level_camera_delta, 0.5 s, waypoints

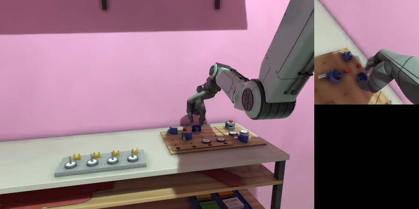R 173 310 948, 0 100 0, -49 0 87, 26, tips 19 25 149, 20 87 150, 8 52 90, -13 48 80. Base. Camera 378, -1 23 97, 100 4 0

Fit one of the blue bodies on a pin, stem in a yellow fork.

R501533501500500500501t500500500i500500500m500500500r500500500 B500500500
